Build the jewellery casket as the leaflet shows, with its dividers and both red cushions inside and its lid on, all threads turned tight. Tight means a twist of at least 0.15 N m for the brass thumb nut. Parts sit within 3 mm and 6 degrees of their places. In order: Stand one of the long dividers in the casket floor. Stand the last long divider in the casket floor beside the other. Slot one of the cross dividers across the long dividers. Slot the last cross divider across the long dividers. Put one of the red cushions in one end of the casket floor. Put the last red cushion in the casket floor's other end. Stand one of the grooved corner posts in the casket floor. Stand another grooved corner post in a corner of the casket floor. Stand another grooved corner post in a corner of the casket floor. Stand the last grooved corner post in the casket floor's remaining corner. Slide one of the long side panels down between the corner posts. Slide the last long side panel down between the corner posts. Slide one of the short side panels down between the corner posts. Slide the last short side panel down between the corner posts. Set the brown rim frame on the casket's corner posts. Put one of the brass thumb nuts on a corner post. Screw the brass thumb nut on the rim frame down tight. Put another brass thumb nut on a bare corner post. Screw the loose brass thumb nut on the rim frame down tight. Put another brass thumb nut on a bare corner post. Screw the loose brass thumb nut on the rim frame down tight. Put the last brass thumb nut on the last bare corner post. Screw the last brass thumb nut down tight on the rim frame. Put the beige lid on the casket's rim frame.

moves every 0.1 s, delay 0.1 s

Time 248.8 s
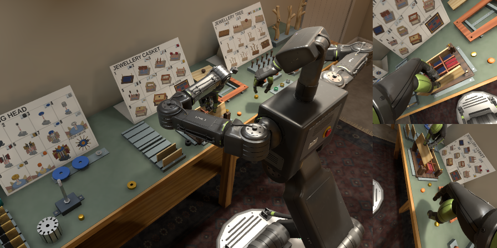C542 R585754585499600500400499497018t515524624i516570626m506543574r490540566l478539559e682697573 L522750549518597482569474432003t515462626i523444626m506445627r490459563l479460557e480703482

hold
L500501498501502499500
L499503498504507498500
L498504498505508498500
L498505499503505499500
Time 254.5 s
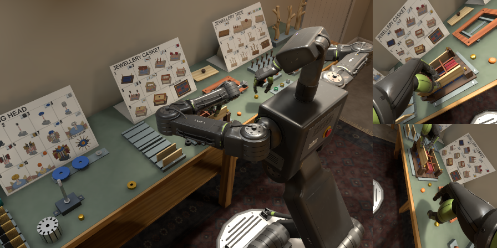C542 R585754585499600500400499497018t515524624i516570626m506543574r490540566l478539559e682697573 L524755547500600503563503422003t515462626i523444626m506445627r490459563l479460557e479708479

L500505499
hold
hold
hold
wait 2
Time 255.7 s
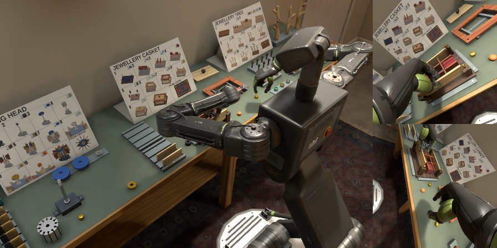C542 R585754585499600500400499497018t515524624i516570626m506543574r490540566l478539559e682697573 L524762547500600503564503423003t515462626i523444626m506445627r490459563l479460557e479710479

L500515499
L500511499
L500506499
hold
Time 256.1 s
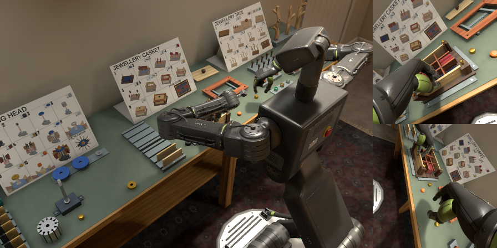C542 R585754585499600500400499497018t515524624i516570626m506543574r490540566l478539559e682697573 L524766547500600504564503423003t515462626i523444626m506445627r490459563l479460557e480713479

L500501498
hold
hold
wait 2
L499501499
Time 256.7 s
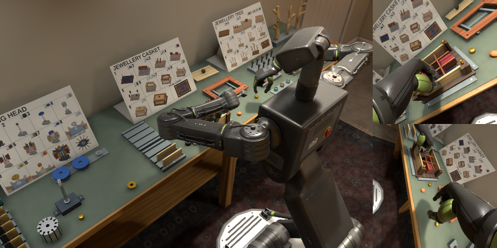C542 R585754585499600500400499497018t515524624i516570626m506543574r490540566l478539559e682697573 L524766547500600504564503423003t515462626i523444626m506445627r490459563l479460557e480713478

hold
hold
L500501499
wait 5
Lt500497499i500501499m500502499
Lt501500500i500501500m500501500
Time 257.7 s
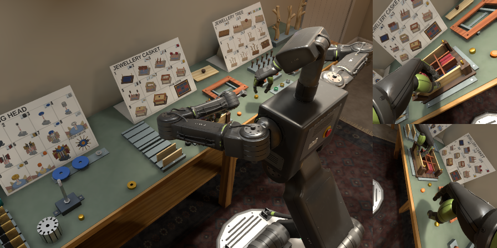C542 R585754585499600500400499497018t515524624i516570626m506543574r490540566l478539559e682697573 L524766547500600504564503423003t515463626i524444626m506445627r490459563l479460557e480713478

Lt500502500i500498500m500498500
Lt500504500i500496500m500495500
Lt500507499i500492500m500491499r500500501l500500501
Lt500505499i500496500m500494499r500500502
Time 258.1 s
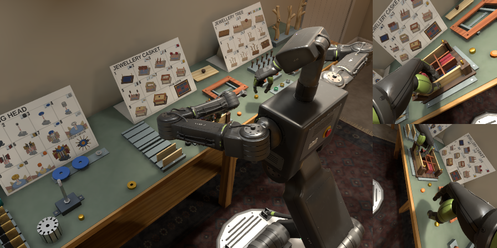C542 R585754585499600500400499497018t515524624i516570626m506543574r490540566l478539559e682697573 L524766547500600504564503423011t515467626i524440626m506440627r490459563l479460558e480713478

Lt500502499m500498499
Lt500499499l500501501
Lr500500501
Lt500499500m500501500
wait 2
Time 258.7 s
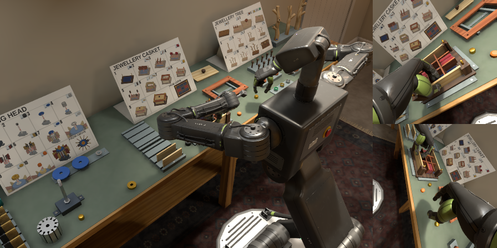C542 R585754585499600500400499497018t515524624i516570626m506543574r490540566l478539559e682697573 L524766547500600504564503423014t515468624i523439626m506439626r490460566l478461559e480713478

L500490499t500509500i500491499m500491499
L499479499
L496468497
L491465492499499500500
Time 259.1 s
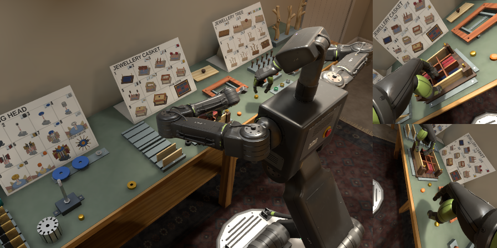C542 R585754585499600500400499497018t515524624i516570626m506543574r490540566l478539559e682697573 L523758547500600504564503423031t515476624i523430625m506430625r490460566l478461559e479709478

L477476481499498500500e486481477
L464492471499498500500e480486459
L457500466499498500500
L456501466499498500500
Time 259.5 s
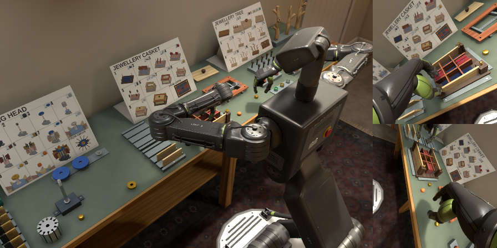C542 R585754585499600500400499497018t515524624i516570626m506543574r490540566l478539559e682698573 L510752536500600502566502425032t515477624i523430625m506430625r490460566l478461559e471704462

L457500467499498500500
L458501467499498500500
L458501467499498500500e497493442
L458501467500498500500e502490444
